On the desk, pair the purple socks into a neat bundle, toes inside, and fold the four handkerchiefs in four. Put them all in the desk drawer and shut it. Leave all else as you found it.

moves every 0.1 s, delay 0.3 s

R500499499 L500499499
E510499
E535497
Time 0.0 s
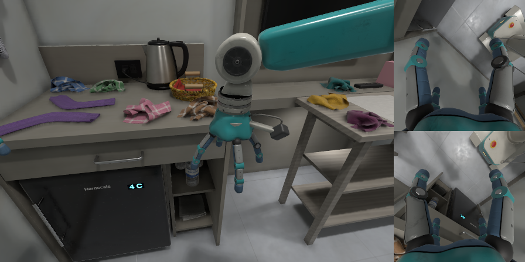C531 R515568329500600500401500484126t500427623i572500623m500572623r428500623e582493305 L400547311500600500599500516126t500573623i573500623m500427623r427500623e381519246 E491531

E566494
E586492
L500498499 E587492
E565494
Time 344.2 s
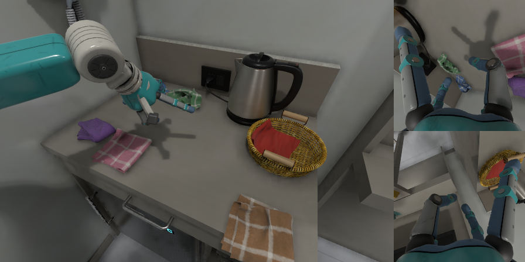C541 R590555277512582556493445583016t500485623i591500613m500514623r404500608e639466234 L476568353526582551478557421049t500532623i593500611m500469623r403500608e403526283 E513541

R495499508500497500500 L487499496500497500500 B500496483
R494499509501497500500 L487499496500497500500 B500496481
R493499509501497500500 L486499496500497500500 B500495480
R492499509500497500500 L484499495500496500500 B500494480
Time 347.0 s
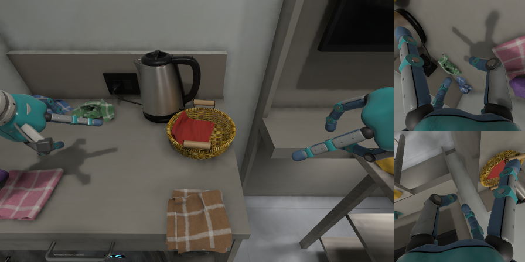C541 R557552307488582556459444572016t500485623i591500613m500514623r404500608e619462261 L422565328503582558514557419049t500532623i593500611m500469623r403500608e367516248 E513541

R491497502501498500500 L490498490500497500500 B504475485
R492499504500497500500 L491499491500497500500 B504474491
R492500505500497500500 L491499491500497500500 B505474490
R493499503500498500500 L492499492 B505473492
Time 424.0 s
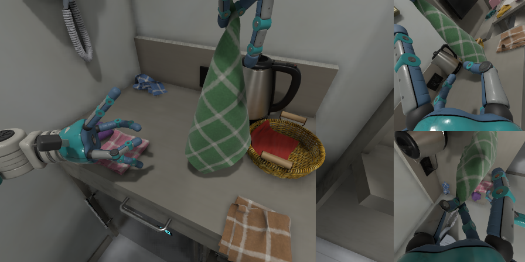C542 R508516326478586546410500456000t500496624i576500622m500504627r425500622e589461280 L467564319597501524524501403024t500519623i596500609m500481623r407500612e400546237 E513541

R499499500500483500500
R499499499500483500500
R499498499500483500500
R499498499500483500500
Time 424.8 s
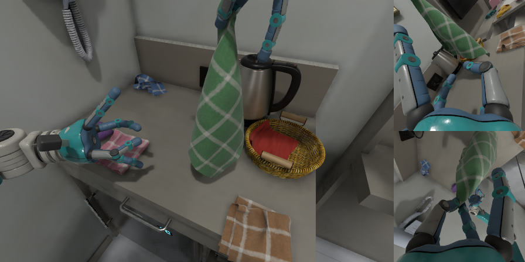C542 R507516325459586529444500417000t500496624i576500622m500504627r425500622e594463278 L467564319597501524524501403024t500519623i596500609m500481623r407500612e400546237 E513541

R499499499500484500500
R499499499500486499500
R499499499500489499500
R499498499500492500500
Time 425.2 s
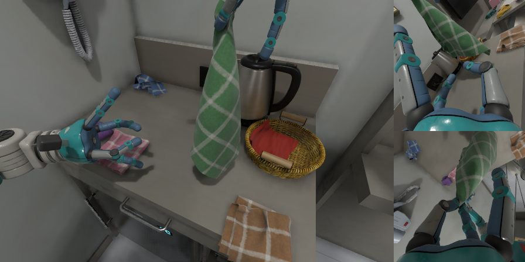C542 R507516325452586517466500406000t500496624i576500622m500504627r425500622e595466278 L467564319597501524524501403024t500519623i596500609m500481623r407500612e400546237 E513541

hold
R500499499500499500500
hold
hold
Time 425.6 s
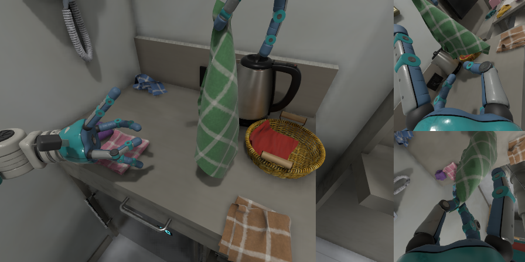C542 R506516325451586510480500402000t500496624i576500622m500504627r425500622e593468279 L467564319597501524524501403024t500519623i596500609m500481623r407500612e400546237 E513541

hold
hold
hold
hold
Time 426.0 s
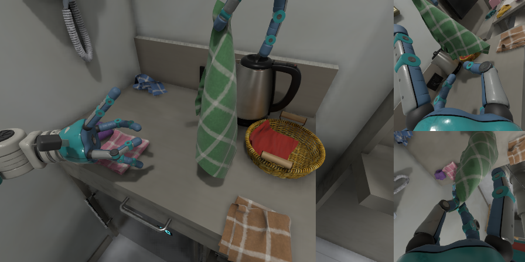C542 R506516325451586509481500402000t500496624i576500622m500504627r425500622e593468279 L467564319597501524524501403024t500519623i596500609m500481623r407500612e400546237 E513541

hold
hold
hold
hold
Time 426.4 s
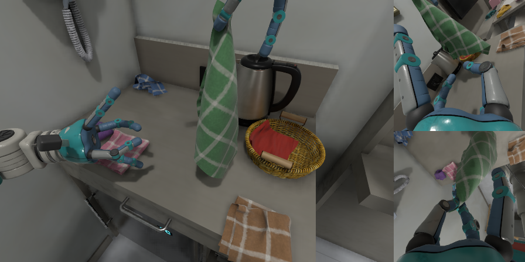C542 R506516325451586510481500402000t500496624i576500622m500504627r425500622e593468279 L467564319597501524524501403024t500519623i596500609m500481623r407500612e400546237 E513541

hold
hold
hold
R501498499500497500500
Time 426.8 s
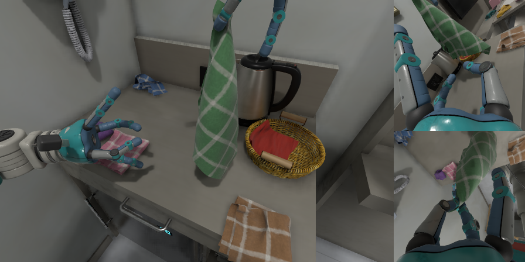C542 R506516325451586510481500402000t500496624i576500622m500504627r425500622e593468279 L467564319597501524524501403024t500519623i596500609m500481623r407500612e400546237 E513541

R501498499500495500500 L501498499
R501499499500493500500
R501498499500491500500 L501498499
R501498499500490500500 L501497499
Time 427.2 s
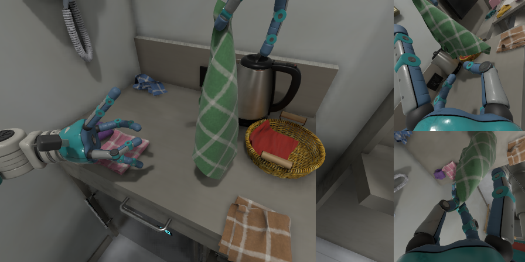C542 R506516325450586508484500401000t500496624i576500622m500504627r425500622e593468279 L467563319597501524524501403024t500519623i596500609m500481623r407500612e400546237 E513541

R501498499500489500500 L502497498
R501498499500489500500e495499502
R501498499500489500500 L502498499500500499500
R501498499500489500500 L502497499
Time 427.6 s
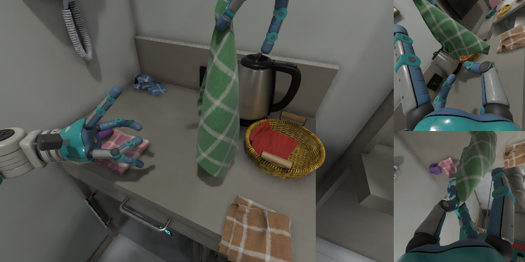C542 R507516324450586501498500400000t500496624i576500622m500504627r425500622e592470279 L468563319597501524524501403024t500519623i596500609m500481623r407500612e400546237 E513541

R501498499500488500500 L501497498
R501498499500488500500 L501497498
R501498499500489500500 L502498498
R501498499500489500500 L502498499
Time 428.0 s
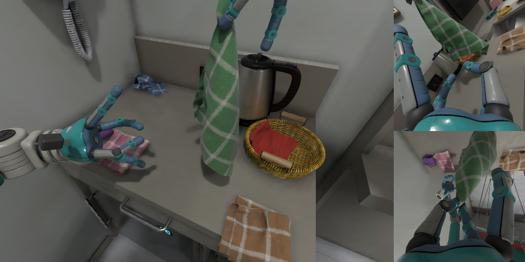C542 R507515324450586492515500401000t500496624i576500622m500504627r425500622e590470280 L469562319597500524524500403024t500519623i596500609m500481623r407500612e401546236 E513541

R501498499501489499500 L502497499
R501498499501489500500
R501497499500489500500 L501498498499500500500
R501498499500489500500 L502497498
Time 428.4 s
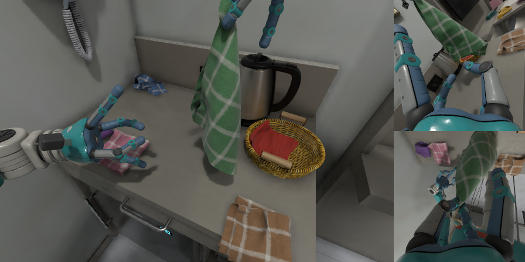C542 R508515324452586484532500405000t500496624i576500622m500504627r425500622e586471281 L469562318597500524524500403024t500519623i596500609m500481623r407500612e401546236 E513541

R501498499500488500500
R501498499500489499500 L501498499
R500498499500491499500 L501498499
R500498499500493500500 L501497499
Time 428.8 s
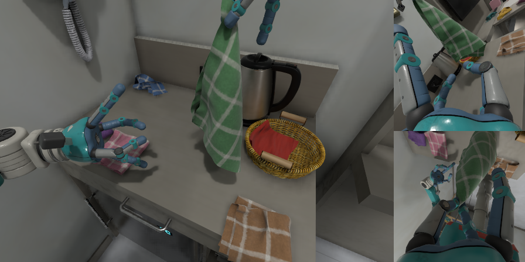C542 R509515323456586476548501412000t500496624i576500622m500504627r425500622e582472282 L470561318597500524524499403024t500519623i596500609m500481623r407500612e401546236 E513541

R501498499500494500500 L501498499
hold
L500499499
hold
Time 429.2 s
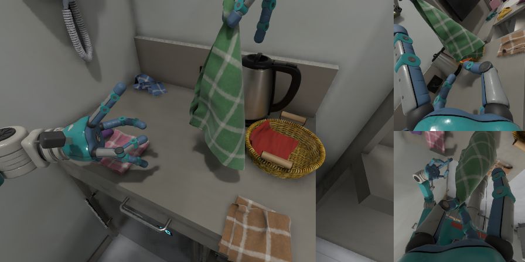C542 R509514323460587471559500419000t500496624i576500622m500504627r425500622e578471283 L471561318597500524524499403024t500519623i596500609m500481623r407500612e401546236 E513541

hold
hold
hold
hold
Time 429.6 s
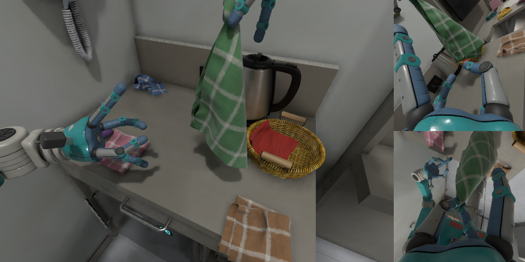C542 R509514323460587470560500420000t500496624i576500622m500504627r425500622e577471283 L471561318597500524524499403024t500519623i596500609m500481623r407500612e401546235 E513541

hold
hold
hold
hold
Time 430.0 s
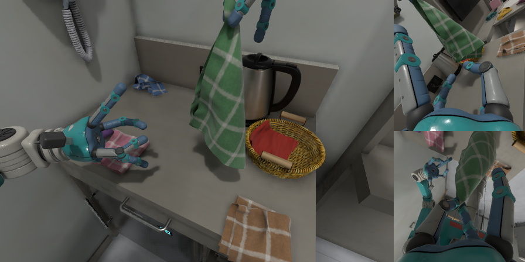C542 R509514323460587470560500420000t500496624i576500622m500504627r425500622e577471283 L471561318597500524524499403024t500519623i596500609m500481623r407500612e401546235 E513541

hold
hold
hold
hold
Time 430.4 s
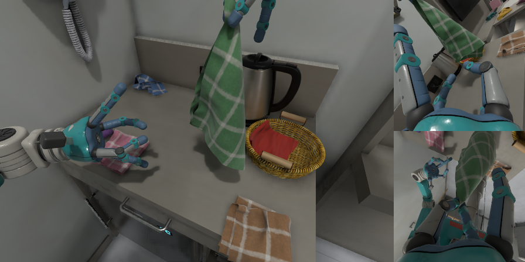C542 R509514323460587470560500420000t500496624i576500622m500504627r425500622e577471283 L471561318597500524524499403024t500519623i596500609m500481623r407500612e401546235 E513541

hold
R499498498501499499500
R499498498502499497500
R498498498503499495500
R498498497503498494500
R498497497504498493500e494488502
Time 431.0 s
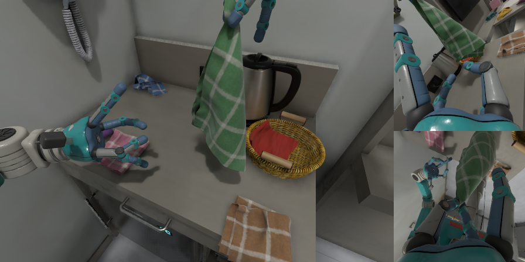C542 R509514323461587470561500421000t500496624i576500622m500504627r425500622e577471283 L471561318597500524524499403024t500519623i596500609m500481623r407500612e401546235 E513541

R498497497504498492500
R498497497504498492500
R498498496504498492500
R498497496505497492500
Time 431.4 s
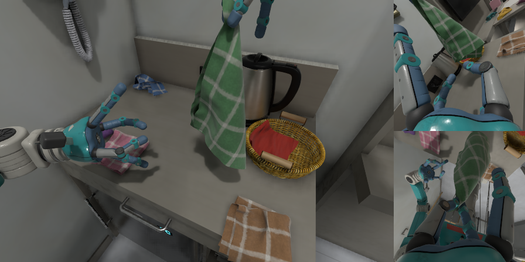C542 R509514322469592474563498422000t500496624i576500622m500504627r425500622e575468284 L471561318597500524524499403024t500519623i596500609m500481623r407500612e401546235 E513541

R498497497505497492500
R498497497504498492500
R498498497504498492500
R498498497504498492500
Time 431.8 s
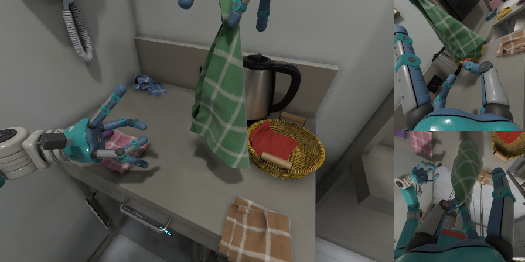C542 R508514321482596479565496424000t500496624i576500622m500504627r425500622e573464284 L471562318597500524524499403024t500519623i596500609m500481623r407500612e401546236 E513541

R498497496504498492500
R497497496504498492500
R498497497505498492500
R498498497504498493500
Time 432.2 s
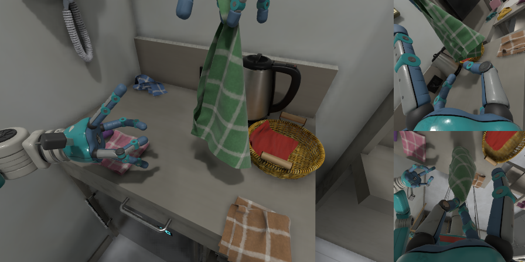C542 R508514321495599485567492426000t500496624i576500622m500504627r425500622e569460284 L471561318597500524524499403024t500519623i596500609m500481623r407500612e401546236 E513541

R498498497504498494500
R499498497503498495500
R499498498502499496500
hold
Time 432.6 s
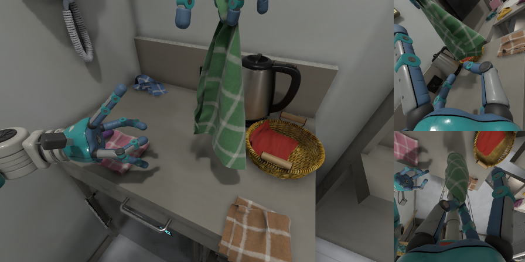C542 R507513320505599491568490427000t500496624i576500622m500504627r425500622e565457284 L471561318597500524524499403024t500519623i596500609m500481623r407500612e401546236 E513541

R500498499500500499500
hold
R500499499
hold
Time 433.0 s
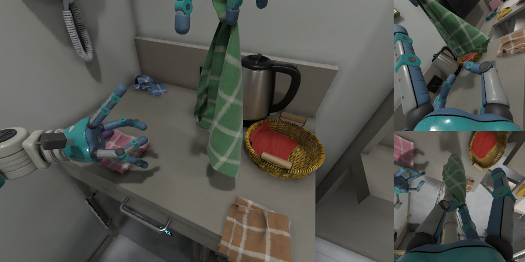C542 R507513319512599495569488428000t500496624i576500622m500504627r425500622e563456284 L471561318597500524524499403024t500519623i596500609m500481623r407500612e401546236 E513541

hold
hold
hold
hold
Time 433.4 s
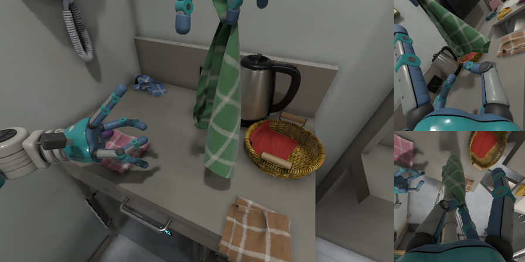C542 R507513319513599495569487428000t500496624i576500622m500504627r425500622e563456284 L471561318597500524524499403024t500519623i596500609m500481623r407500612e401546236 E513541

hold
hold
hold
hold
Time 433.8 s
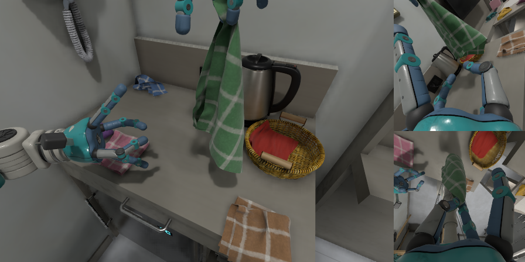C542 R507513319513599495569487428000t500496624i576500622m500504627r425500622e563456284 L471561318597500524524499403024t500519623i596500609m500481623r407500612e401546236 E513541

hold
hold
hold
hold
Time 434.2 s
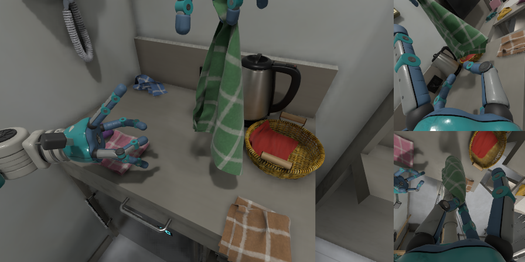C542 R507513319513599495569487428000t500496624i576500622m500504627r425500622e563456284 L471561318597500524524499403024t500519623i596500609m500481623r407500612e401546236 E513541

hold
hold
hold
hold
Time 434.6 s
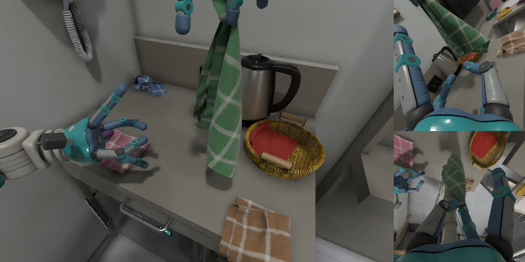C542 R507513319513599495569487428000t500496624i576500622m500504627r425500622e563456284 L471561318597500524524499403024t500519623i596500609m500481623r407500612e401546236 E513541

hold
hold
hold
hold
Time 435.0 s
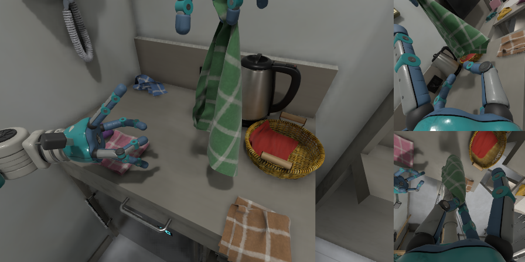C542 R507513319513599495569487428000t500496624i576500622m500504627r425500622e563456284 L471561318597500524524499403024t500519623i596500609m500481623r407500612e401546236 E513541

hold
hold
hold
hold
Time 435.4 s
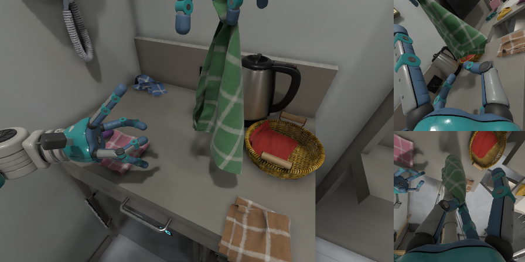C542 R507513319513599495569487428000t500496624i576500622m500504627r425500622e563456284 L471561318597500524524499403024t500519623i596500609m500481623r407500612e401546236 E513541

hold
hold
hold
hold
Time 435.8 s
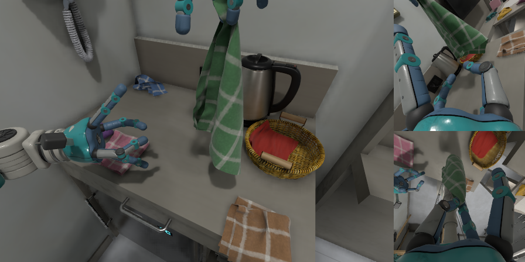C542 R507513319513599495569487428000t500496624i576500622m500504627r425500622e563456284 L471561318597500524524499403024t500519623i596500609m500481623r407500612e401546236 E513541

hold
hold
hold
L502498500500499500500t500504500m500495500
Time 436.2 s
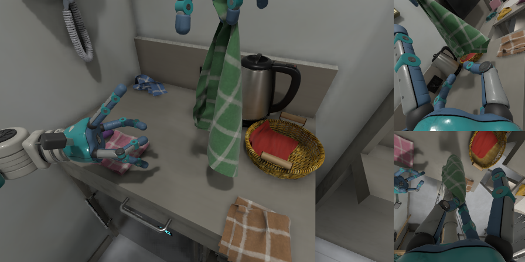C542 R507513319513599495569487428000t500496624i576500622m500504627r425500622e563456284 L471561318597500524524499403024t500519623i596500609m500481623r407500612e401546236 E513541

L505497500t500513500m500487500
L508496500500498500500t500515500m500485500
L510496501501497500500
L511496501501497500500
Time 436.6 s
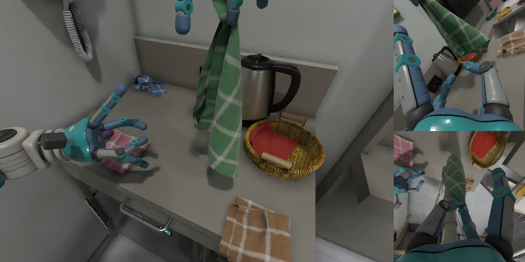C542 R507513319513599495569487428000t500496624i576500622m500504627r425500622e563456284 L471561318597500525525499403026t500520623i596500609m500481623r407500612e401546235 E513541

L512495501500497500500
L513495501500496499500
L513496502500496500500
L512496503500497500500
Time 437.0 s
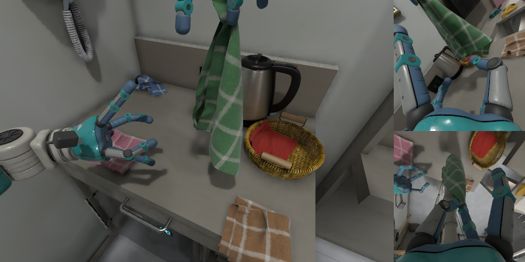C542 R507513319513599495569487428000t500496624i576500622m500504627r425500622e563456284 L475560319596500528528500404054t500534623i596500609m500467623r407500612e403547235 E513541

L512496503500497500500
L512497502500496500500
L512497502501496500500
L513498503501497500500
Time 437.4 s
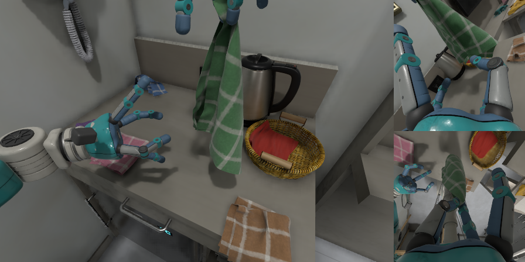C542 R507513319513599495569487428000t500496624i576500622m500504627r425500622e563456284 L481559320594500533533500406055t500534623i596500609m500466623r407500612e407548234 E513541

L513498503500497500500
L512498503
L512498503500498500500
L513499503
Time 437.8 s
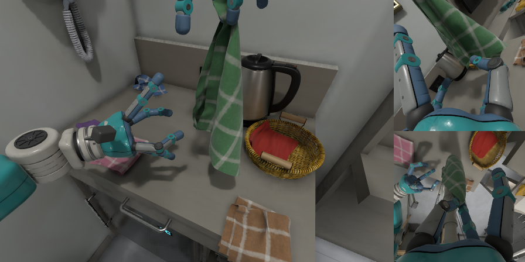C542 R507513319513599495569487428000t500496624i576500622m500504627r425500622e563456284 L486558321592499538538500408055t500535623i596500609m500466623r407500612e411549234 E513541

L513499503
L511499505
L508499507
L506498508
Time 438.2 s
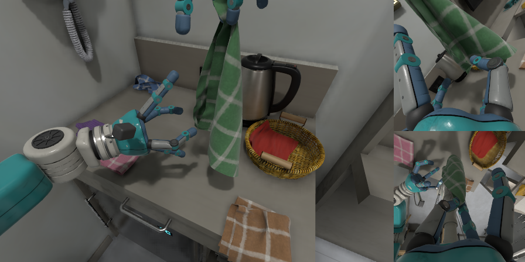C542 R507513319513599495569487428000t500496624i576500622m500504627r425500622e563456284 L492558323591500541541500409055t500535623i596500609m500466623r407500612e415550235 E513541

L505498508
L503499508
L502499506
L501499503
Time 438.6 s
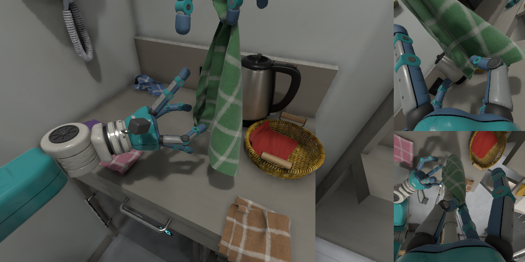C542 R507513319513599495569487428000t500496624i576500622m500504627r425500622e563456284 L496558326591500541541500409055t500535623i596500609m500466623r407500612e417550238 E513541

hold
hold
hold
L497499500
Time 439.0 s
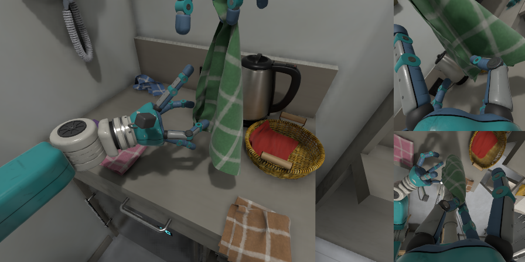C542 R507513319513599495569487428000t500496624i576500622m500504627r425500622e563456284 L497558329591500541541500409055t500535623i596500609m500466623r407500612e419550241 E513541

L495499501
L493499502
L492498503
L492498503
L491499504
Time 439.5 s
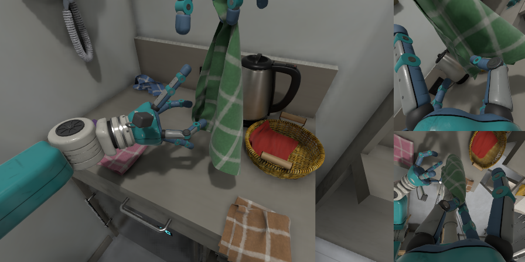C542 R507513319513599495569487428000t500496624i576500622m500504627r425500622e563456284 L496558330591500541541500409055t500535623i596500609m500466623r407500612e418550241 E513541

L490499505
L490498505
L491498505
L492499506
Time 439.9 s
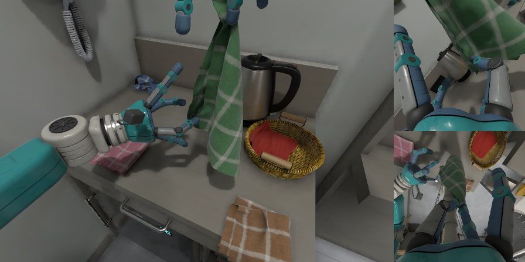C542 R507513319513599495569487428000t500496624i576500622m500504627r425500622e563456284 L492558331591500541541500409055t500535623i596500609m500466623r407500612e416549242 E513541

L493499507
L494499506
L495499505
L496498504
